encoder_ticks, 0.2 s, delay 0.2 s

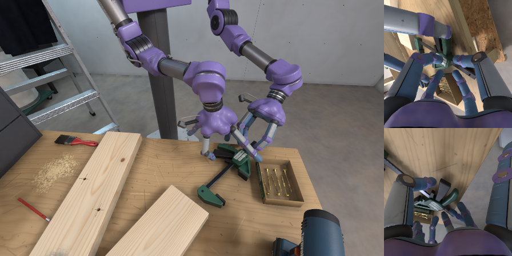R joints 26 -11 73 32 -109 -68, 675 -125 779, 17 13 -98, -29 95 7, 83, tips 0 -52 179, 141 0 162, 0 51 179, -143 0 160. L joints 42 -9 39 63 -84 -11, 735 -40 785, 14 -70 -70, -82 32 -48, 41, tips 0 30 179, 30 0 179, 0 -30 179, -30 0 179. Camera 949 -453 1281, -58 42 -70, 60 80 -1
2349,1923,2879,2408,812,1278,83,0,-52,179,141,0,162,0,51,179,-143,0,160,2529,1943,2486,2762,1097,1922,41,0,30,179,30,0,179,0,-30,179,-30,0,179

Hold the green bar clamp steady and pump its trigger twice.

2351,1922,2853,2384,852,1260,83,0,-52,179,144,0,159,0,51,179,-146,0,157,2555,1937,2412,2749,1153,1878,41,0,31,179,30,0,179,0,-30,179,-31,0,179
